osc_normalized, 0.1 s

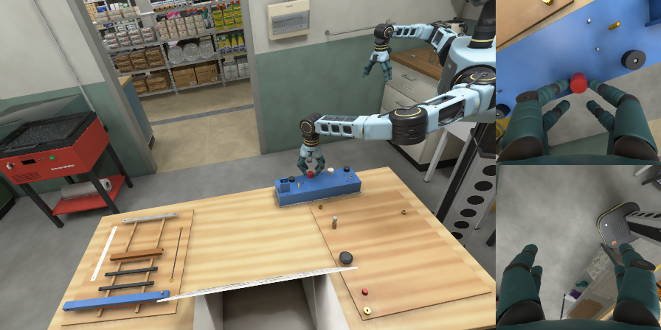R 362 -340 239, 0 0 -100, -87 50 0, 112, tips 19 -66 131, 19 66 131, -19 66 131, -19 -66 131. L 551 360 87, 0 0 -100, 99 13 0, 26, tips 19 21 131, 19 -21 131, -19 -21 131, -19 21 131. Base. Camera 361 1186 770, 41 -69 -60, -90 -41 -14

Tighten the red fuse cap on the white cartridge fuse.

[0.000, 0.000, 0.000, 0.000, 0.000, 0.000, -1.00, 0.000, 0.000, 0.000, 0.000, 0.000, 0.000, 0.000, 0.000, 0.000, 0.000, 0.000, 0.000, 0.001, 0.002, -0.005, 0.000, 0.000, 0.000, 0.63, 0.000, -0.021, 0.001, 0.000, 0.022, 0.001, 0.000, 0.026, 0.000, 0.000, -0.025, 0.003, 0.000, 0.000, 0.000]
